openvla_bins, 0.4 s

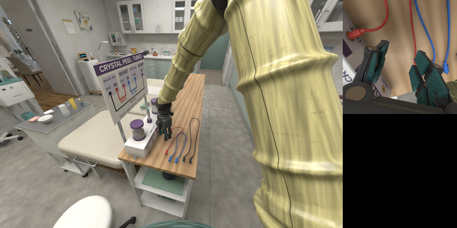R -41 133 734, 0 82 57, 60 45 -65, 49. Base. Camera 622, 0 -82 -57

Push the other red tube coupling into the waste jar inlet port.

134 151 110 128 47 72 113 128 128 128
